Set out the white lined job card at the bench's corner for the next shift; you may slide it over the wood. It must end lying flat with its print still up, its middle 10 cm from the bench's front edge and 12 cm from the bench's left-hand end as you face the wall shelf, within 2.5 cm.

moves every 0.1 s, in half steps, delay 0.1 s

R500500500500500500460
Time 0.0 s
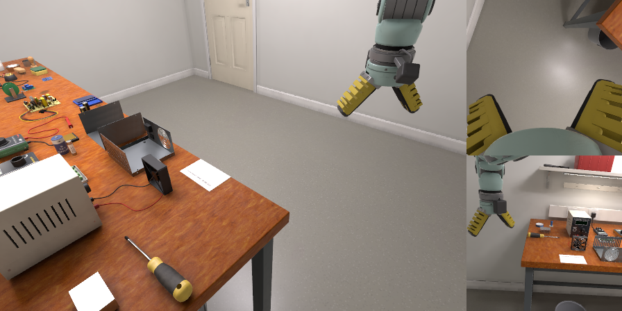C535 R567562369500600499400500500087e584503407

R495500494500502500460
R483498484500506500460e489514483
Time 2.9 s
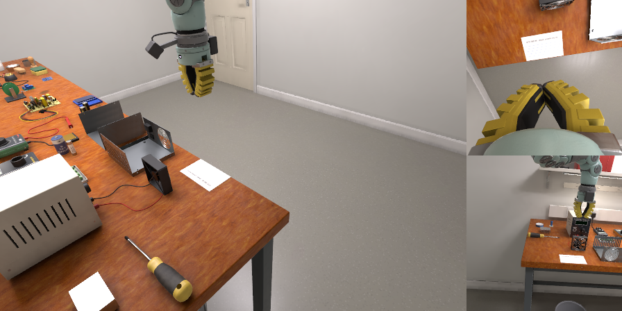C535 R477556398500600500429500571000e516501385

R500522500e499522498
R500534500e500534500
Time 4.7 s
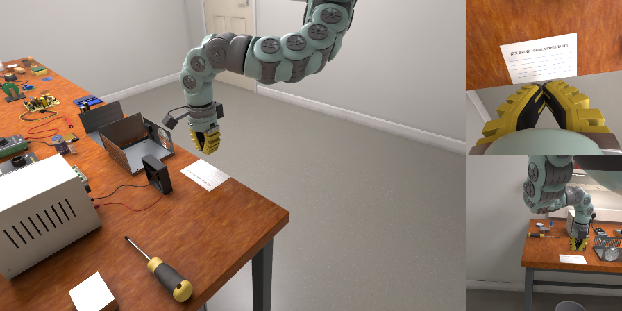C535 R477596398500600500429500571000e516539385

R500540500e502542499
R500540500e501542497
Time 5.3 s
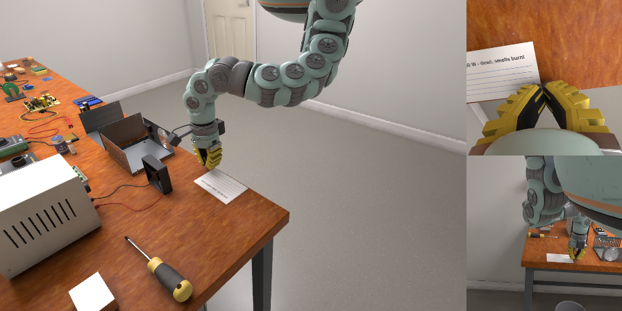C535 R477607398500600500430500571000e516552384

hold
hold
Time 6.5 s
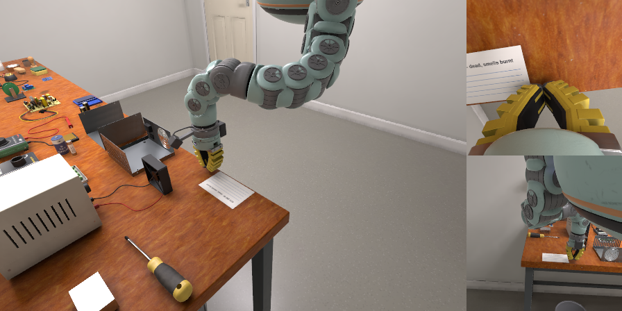C535 R478607395500600499429500571000e517552383

R536502443502500499500e542504469
R536500443
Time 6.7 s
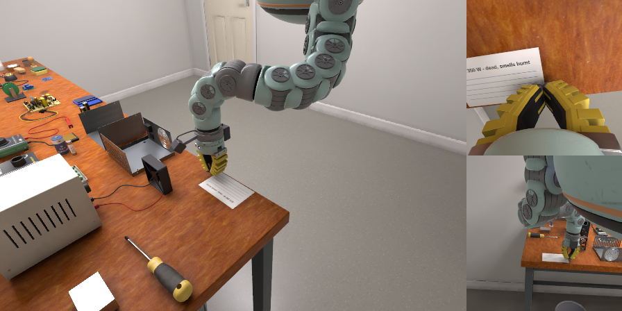C535 R481607390500600500429500571000e521552379

R528500454
R521502466
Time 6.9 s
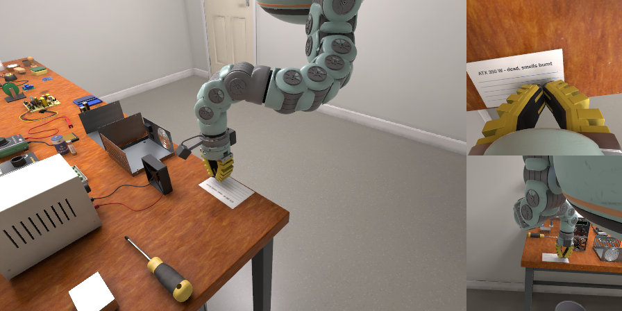C535 R485607384500600500429500571000e525552376

R511502483
hold
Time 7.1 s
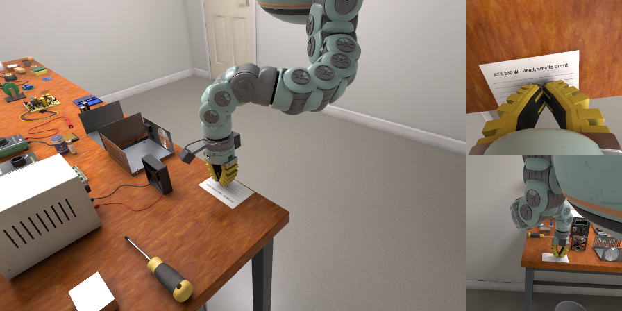C535 R487607380500600500430500571000e528552374

hold
hold
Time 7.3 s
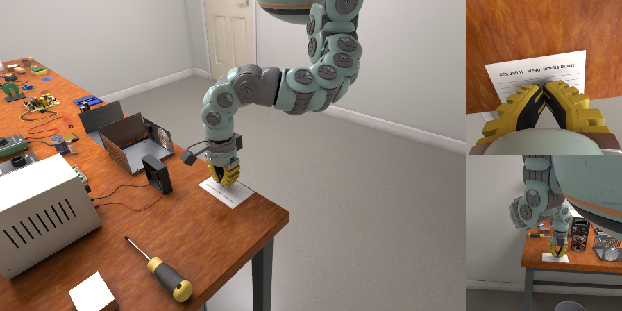C535 R488607380500600500429500571000e528551374

R499504498
R498508496
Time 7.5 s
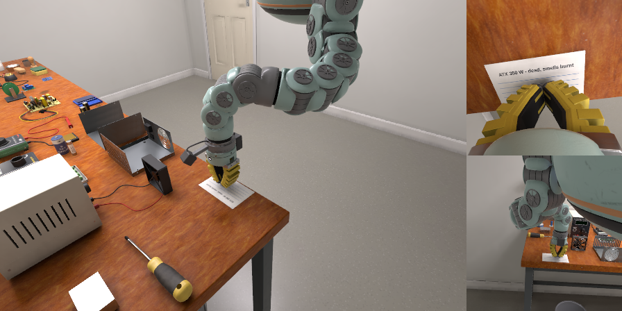C535 R488607380500600500429500571000e528551374

R499512498
R499510498
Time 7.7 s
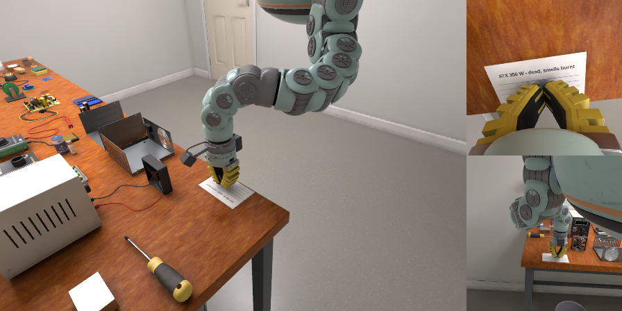C535 R487608379500600500429500571000e528552374

R500510500
R499510498
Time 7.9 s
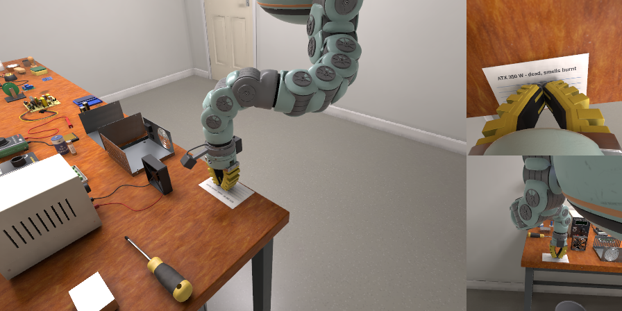C535 R487609379500600500429500571000e528553374

R500512500
R500512500
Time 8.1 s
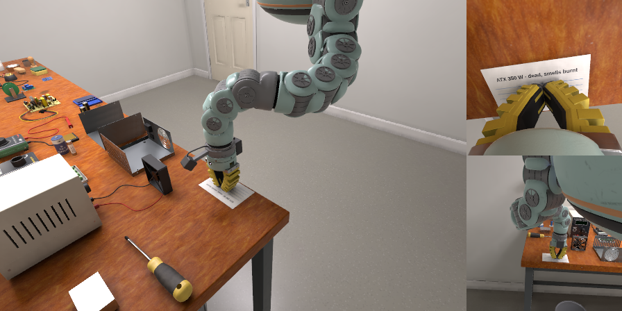C535 R487610379500600500429500571000e528553375

R500500500
hold
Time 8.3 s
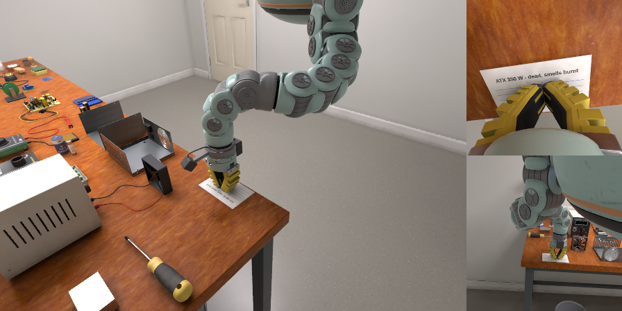C535 R487611379500600500429500571000e528553375

hold
hold
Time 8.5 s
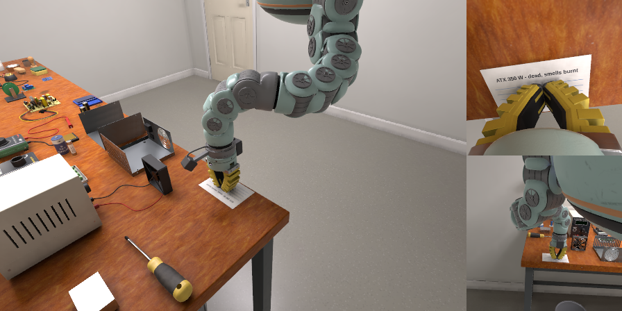C535 R487611379500600500429500571000e528553375

hold
hold
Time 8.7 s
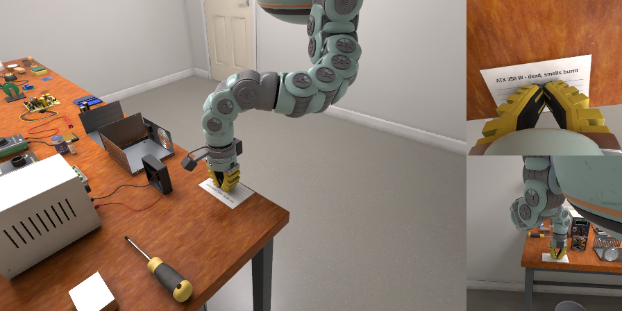C535 R487610379500600500429500571000e528553375

R498502501
R498506501
R499508498
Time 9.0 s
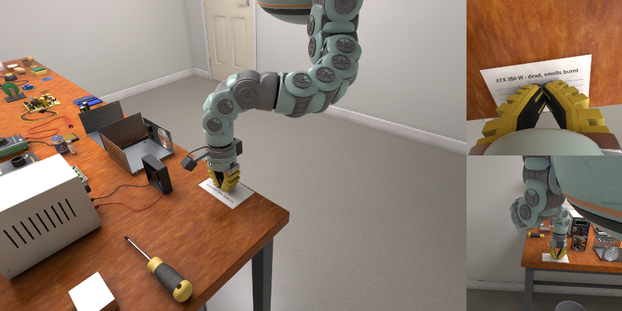C535 R487611379500600500429500571000e528553375

R497506495
R496504488
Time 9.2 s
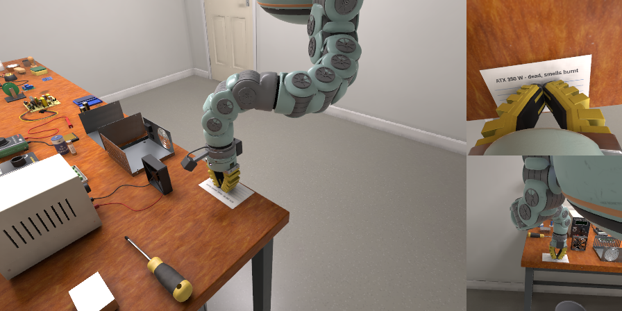C535 R487611379500600500429500571000e528553375

R495504478
R495506469
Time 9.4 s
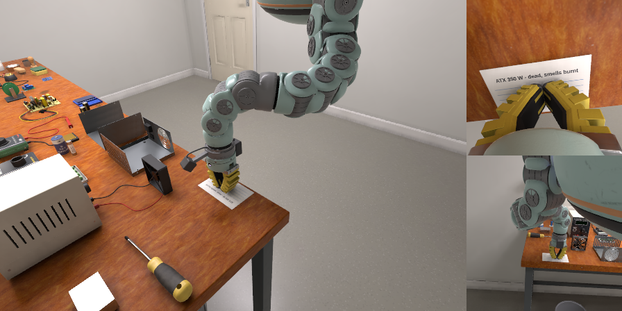C535 R487611378500600500430500571000e528553374

R496506462
R496506459
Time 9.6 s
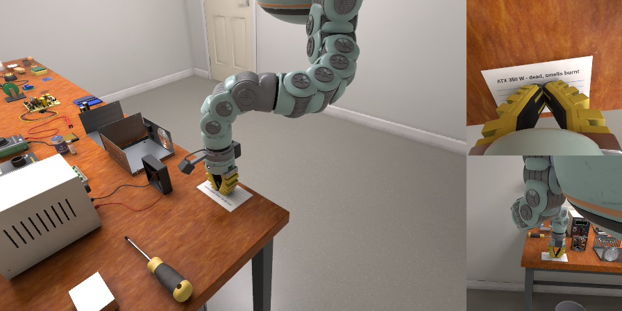C535 R486611376500600501430500571000e527553374

R496504459
R496504459
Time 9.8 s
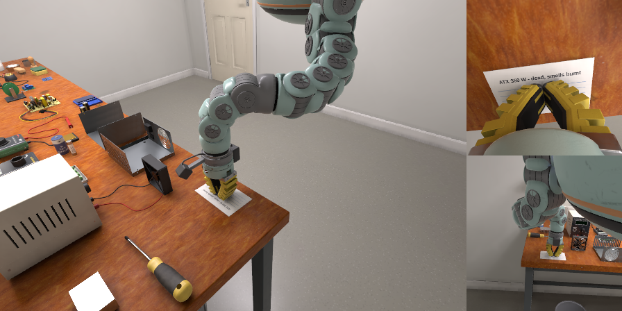C535 R485611372500600501430499571000e527553373

R495506460
R494504463
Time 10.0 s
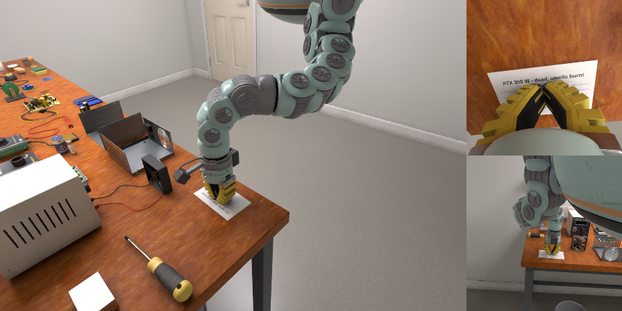C535 R485611368500600501430500571000e526552372

R496504466
R498504474
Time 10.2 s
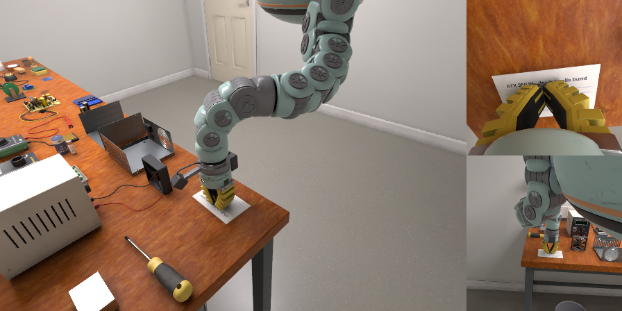C535 R484611364500600501429499571000e525552371

R500504482
R501504488
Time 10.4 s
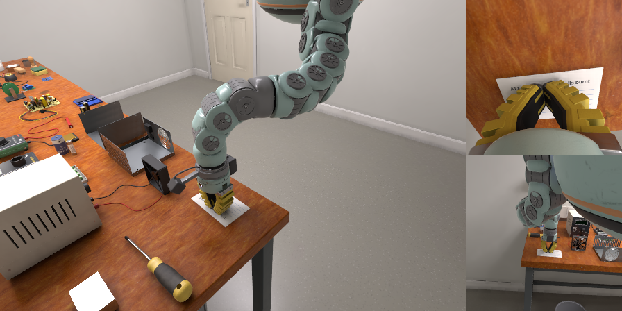C535 R484611361500600501430499571000e523552370

hold
hold
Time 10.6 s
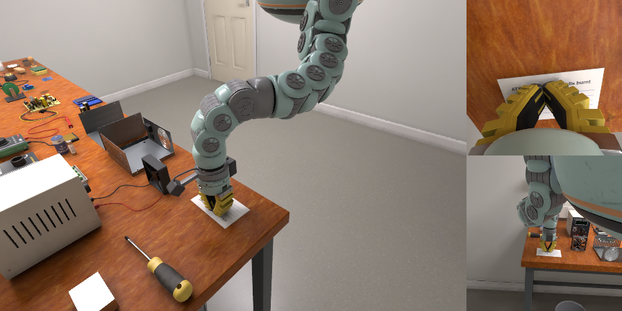C535 R484611360500600501429500571000e523552370

hold
R502492499
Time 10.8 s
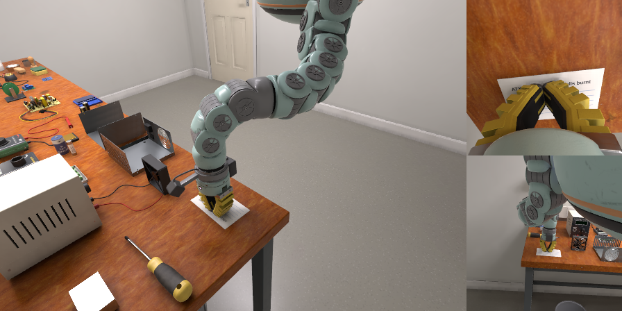C535 R484611360500600501429500571000e523552370

R502484499500500500540
R499476503500500500540
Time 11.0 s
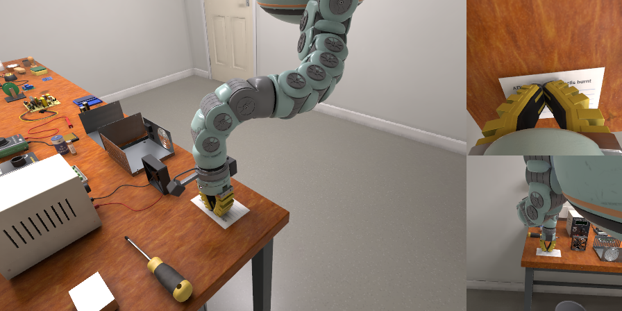C535 R484610359500600500429500571000e523551370

R497472504500500500540
R499462503500500500540e503490494
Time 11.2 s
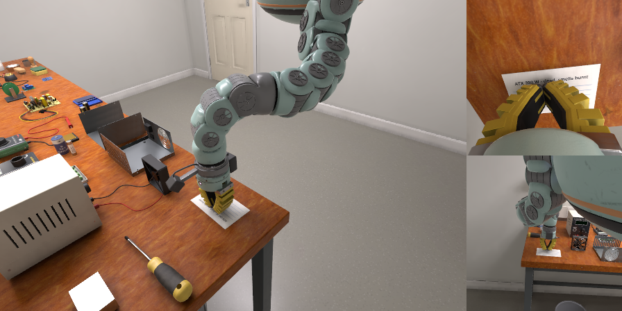C535 R484607360500600500429500571000e524550369

R502454504500500500540
R505450504500500500540
